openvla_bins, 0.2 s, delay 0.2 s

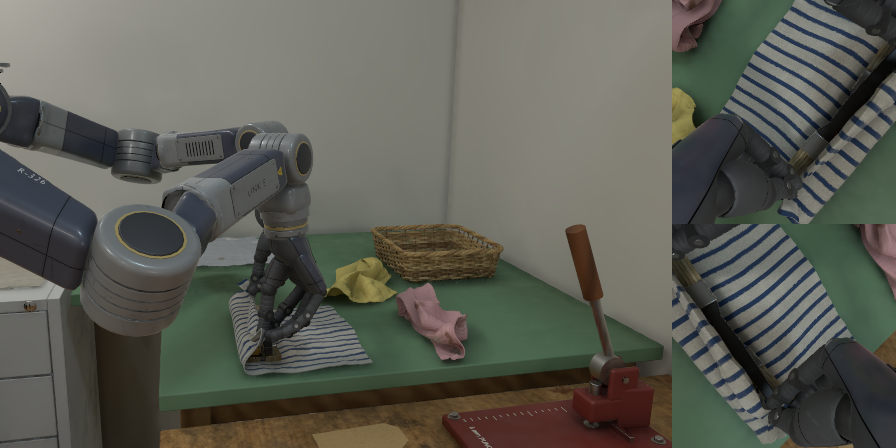R -95 143 878, -47 88 -9, 72 44 54, 0, tips 15 43 124, 22 52 126, 2 48 126, -13 47 121, -28 49 109. L -134 102 1046, -54 82 20, -84 -54 -8, 0, tips 14 -46 125, 22 -49 125, 3 -49 126, -13 -47 121, -28 -49 110. Base. Camera 385, 2 -98 -21

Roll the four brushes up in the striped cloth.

133 130 130 123 126 137 0 128 128 128 128 128 128 128 128 128 128 128 128 128 128 128 133 131 130 129 126 138 0 128 128 128 128 128 128 128 128 128 128 128 128 128 128 128 128 128 128
